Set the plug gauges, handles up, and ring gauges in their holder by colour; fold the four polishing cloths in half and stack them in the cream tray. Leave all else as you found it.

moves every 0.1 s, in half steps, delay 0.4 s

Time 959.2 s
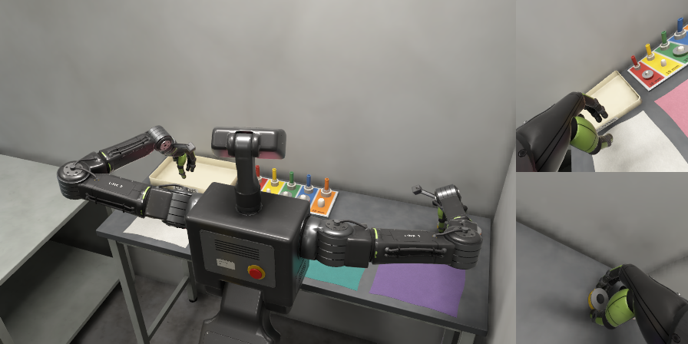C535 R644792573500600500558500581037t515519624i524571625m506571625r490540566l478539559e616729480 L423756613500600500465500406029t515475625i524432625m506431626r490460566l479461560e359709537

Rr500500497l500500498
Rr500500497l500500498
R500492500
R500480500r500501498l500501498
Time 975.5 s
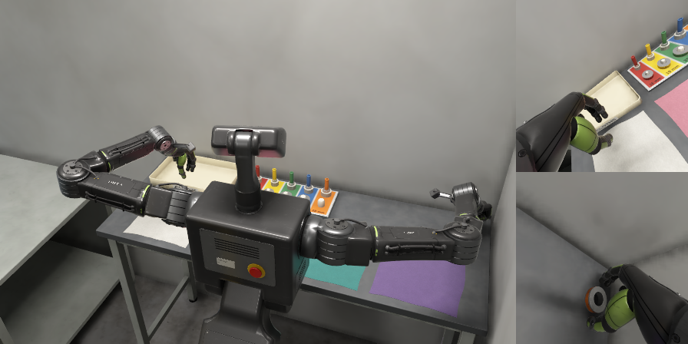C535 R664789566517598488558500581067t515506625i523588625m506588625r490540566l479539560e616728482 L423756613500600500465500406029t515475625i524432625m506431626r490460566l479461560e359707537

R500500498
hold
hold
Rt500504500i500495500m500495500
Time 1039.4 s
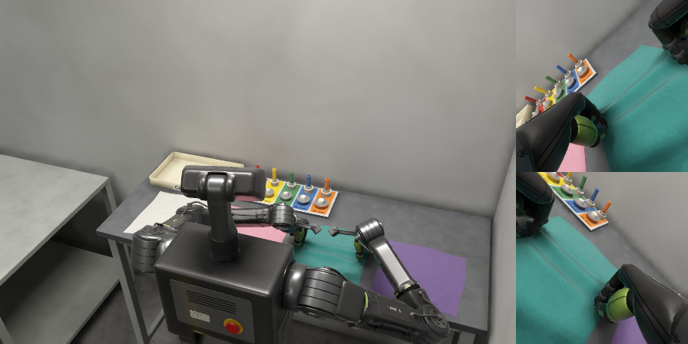C535 R567792540500600501516499599000t513534624i518542622m506544563r490542557l478542551e591765447 L520794555500600500457500410000t515457622i517447623m507455563r490458556l478458551e435757547

R485488467502500498500m500500502r500500502l500500502 L489486472504500499500r500500502
R483494459m500500502 L486492461r500500502
R480496452r500500501l500500502 L483498455
R478498450m500500502 L484498451
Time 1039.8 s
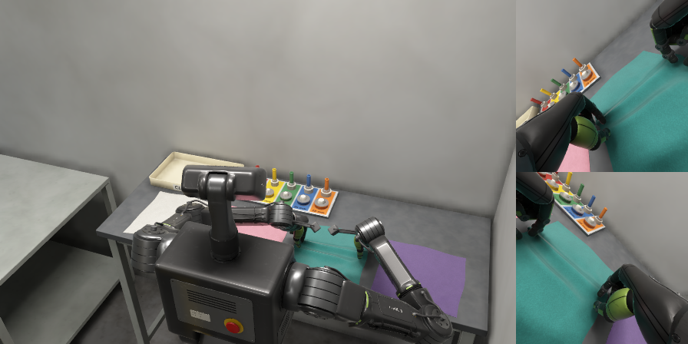C535 R566788539501600505516495599002t515534624i516559625m507544571r490540564l478540556e592764446 L519790554502600504457504410003t515466624i516440625m507456573r490460564l479460558e434757548

R480500450 L486498453e509506495
R481500456l501499501 L487500459e509504495
R484502463 L488504465e505508495
R490508476 L491512478
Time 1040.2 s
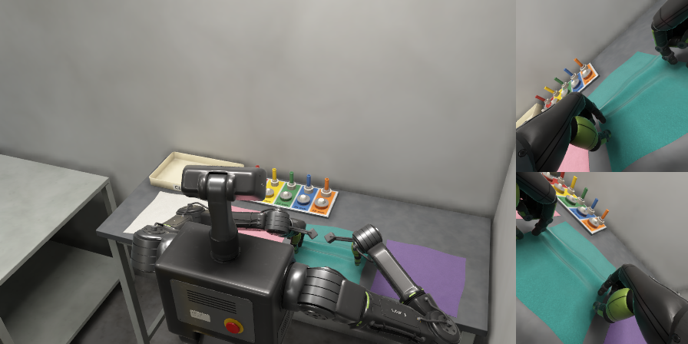C535 R562787528501600506516494599004t515533624i516561625m507544573r490540566l478540559e594760436 L517788544503600505457506410005t515467624i516439625m507456574r490460566l479461559e435759547

R494514489 L495514491
R494514497 L498512498
R498512500e495510495 L498510500
R498506498 L496506499
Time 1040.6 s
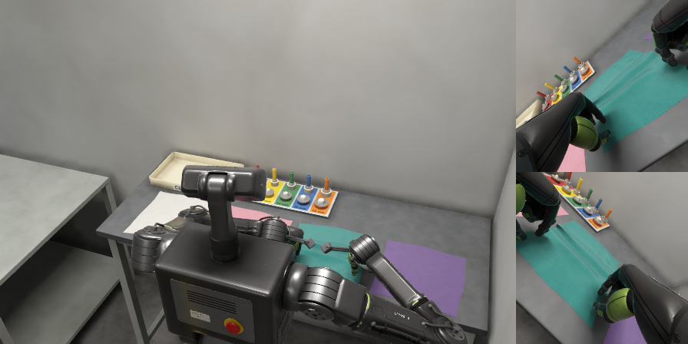C535 R560788520501600506516494599004t515533624i516561625m507544574r490540566l479539560e595757431 L515789537503600505457506410005t515468624i516439625m507456574r490460566l479461559e436760546

L496502497
R498498500
hold
hold
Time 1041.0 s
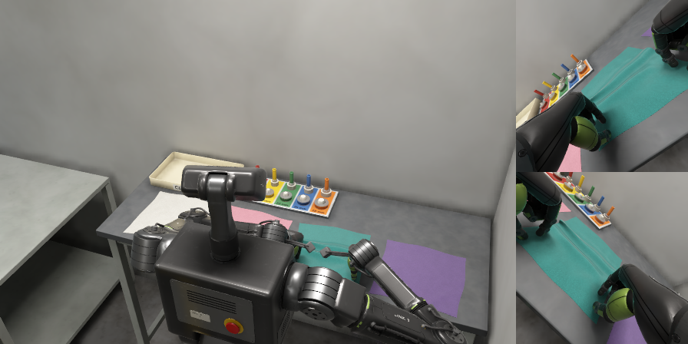C535 R559791520501600505516495599004t515533624i516561625m507544574r490540566l479539560e594758429 L515792537502600505457506410005t515468624i516439625m507456574r490460566l479461559e435761545

L498498500
R498500498 L498500500
hold
R498500500 L498500500
R496500499 L498502500
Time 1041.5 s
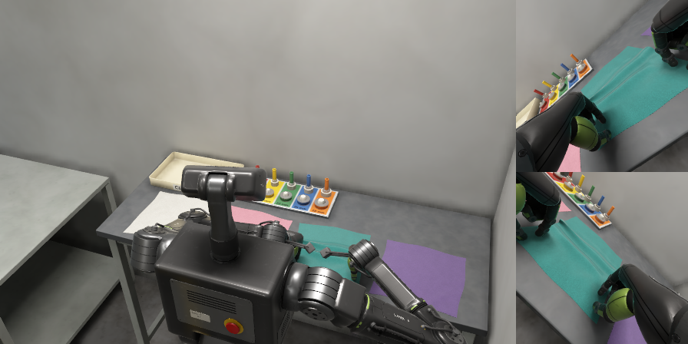C535 R559791520501600505516495599004t515533624i516561625m507544574r490540566l479539560e594758429 L514792537502600505457506410005t515468624i516439625m507456574r490460566l479461559e435762545

R496502499
hold
R498500498 L497502495
R497502493 L495502491
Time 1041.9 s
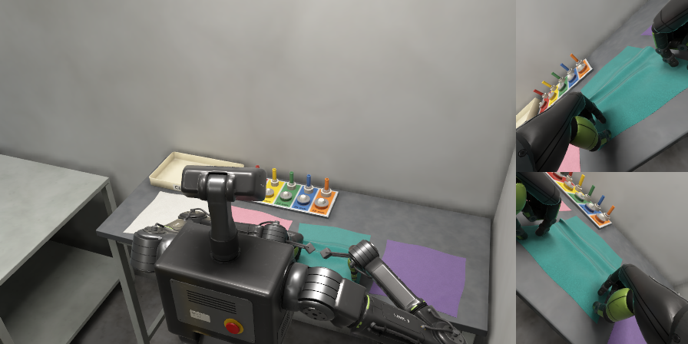C535 R559792520501600505516495599004t515533624i516561625m507544574r490540566l479539560e594758429 L515793537502600505457506410005t515468624i516439625m507456574r490460566l479461559e435762545

R495500491 L492502487
R495500491 L492502487
R493500491t500497501 L494500487t500504501
R493500491t499496501 L492500485t499506502
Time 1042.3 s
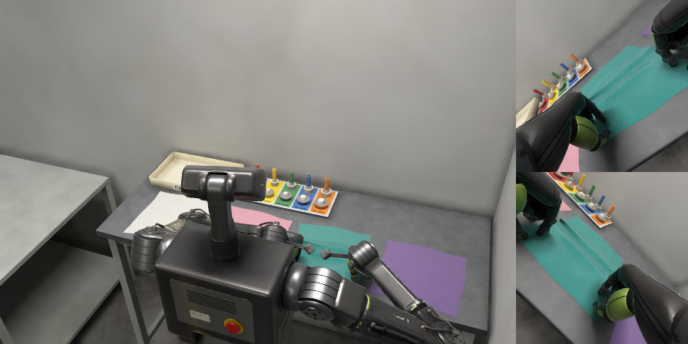C535 R559792520501600505516495599004t515533624i516561625m507544574r490540566l479539560e594759428 L514793536503600505457506410004t515466624i516439625m507456574r490460566l479461559e435762545

R493500491t500495501 L492502485
R495500491t500494501 L492502487t499507502
R495500491 L492502485
R495500491t500494502 L492502485t499509502
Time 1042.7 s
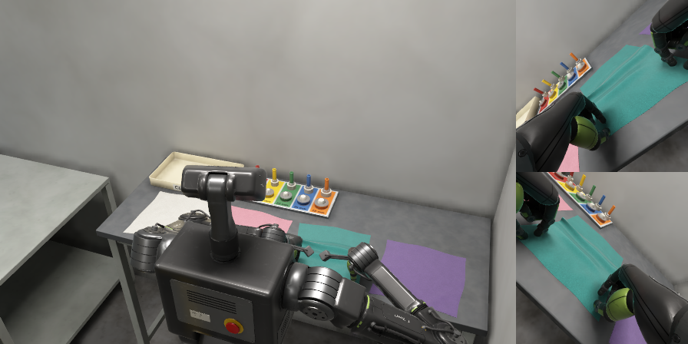C535 R558792518501600505516494599001t515536624i516561625m507544574r490540566l479539560e594757427 L513793534503600505457506410001t515464623i516439625m507456574r490460566l479461559e435763544

R495500491t500494502 L494502487t500509502
Rt500493502 Lt500510502
R496502497 Lt500510502
Lt500510502
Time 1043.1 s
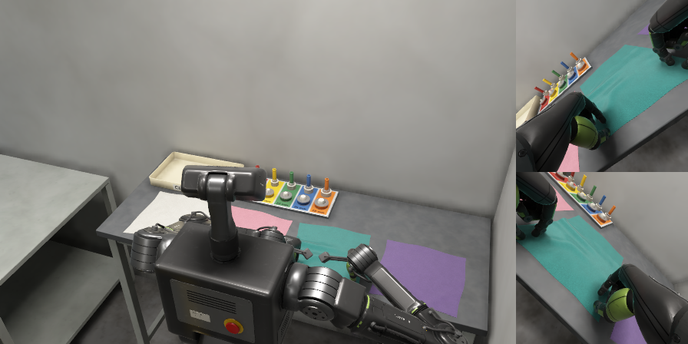C535 R558792517501600505516494599003t515535624i516561625m507544574r490540566l479539560e595757426 L513793532503600505458506410001t515464624i516439625m507456574r490460566l479461559e436764544

Rt500493501 Lt500511502
R496498497 L496498497
R496492497498502500500t500493501 L496490497498502502500
R498480500496504501500 L498480500498504502500e504480511
R498470502496504501500i499504501 L500470502498504502500i500497500e507462521
R501468508496504499500t500489499i499515500 L500468510495504503500t500509499i499485501e504452525
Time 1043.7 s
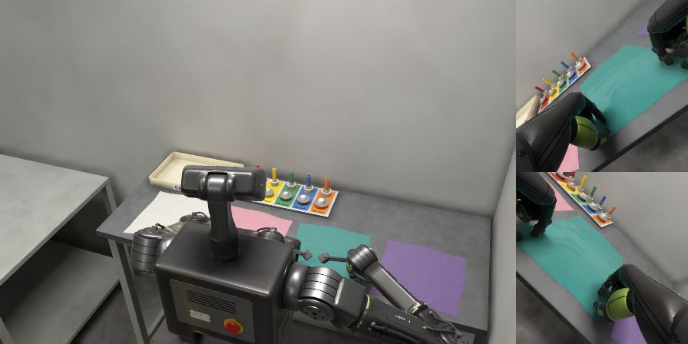C535 R558792516501600506516494599004t515534624i516561625m507544574r490540566l479539560e595756425 L512793531503600505457506410003t515466624i516439625m507456574r490460566l479461559e436764543

R503470517496506499500t500478499i499526500 L503470521495504503500t500519498i499474500e500448526
R508478528t500469499i499534500 L509478534t500529499i499466500e492458521
R512488538t500475500i500525500 L511488544t500524499i500475499e490476512
R517492545500500500500i501513499 L513494553e488486508
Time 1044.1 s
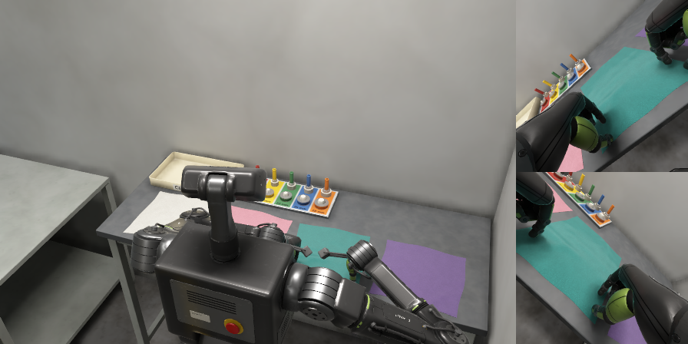C535 R558788516501600503518497598012t515526625i515563626m507544574r490540566l479539560e595757430 L512789531501600503455503411014t515476626i516437625m507456574r490460566l479461559e437757547

R516494547 L515496555e491488507
R514494547 L514494551
R513496543 L513496545i500499500
R511496534 L510496538
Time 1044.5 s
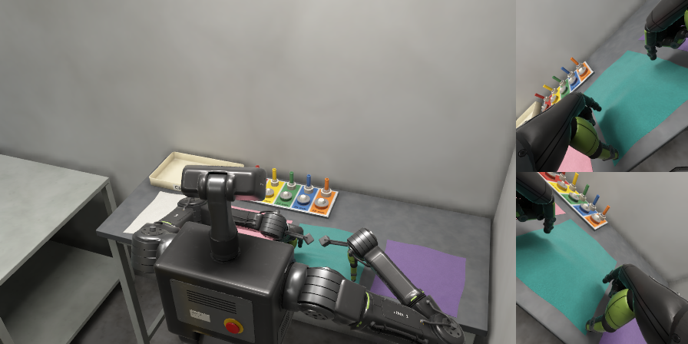C535 R560784522501600501521499598059t515497625i514598626m507544574r490540566l479539560e594759436 L514785538500600501454501411059t515503625i515403626m507456574r490460566l479461559e436751550

R508496528 L507496532
R507496519 L504496523
R504496513 L502498514
R501498508 L501498508
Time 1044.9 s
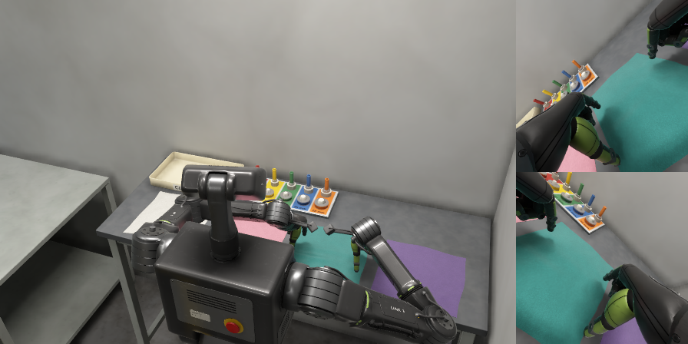C535 R564784532500600501520499598065t515492624i515601625m507544574r490540566l479539560e593761444 L518785549500600501454501411065t515507624i515399625m507456574r490460566l479461559e434749551

R499498504 L499498506
L500496502
R498496500
hold
